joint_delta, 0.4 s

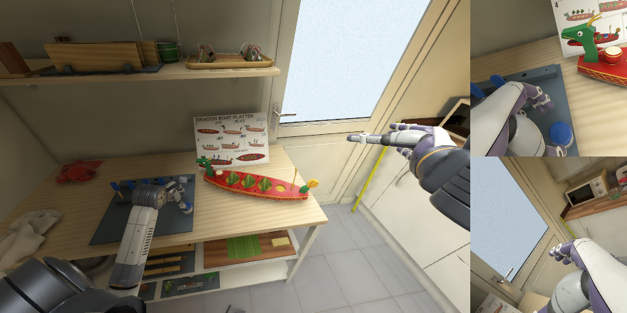R joints 89 48 -69 137 -150 91 -27, 539 -111 489, 71 62 -33, 67 -75 1, 96, tips 15 -12 123, 21 106 124, 4 106 125, -13 107 122, -28 104 102. L joints -6 13 26 122 13 -80 36, 454 419 90, 25 -24 -94, -69 -72 0, 57, tips 15 -11 124, 23 -83 125, 6 -83 125, -10 -40 66, -21 -39 60. Torso joints 809. Base. Head 24 38. Camera 129 35 673, 72 32 -62, 40 -91 0

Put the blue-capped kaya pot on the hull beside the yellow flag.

L496495498490496517498501t500501500i500500500l501500499 B500500500
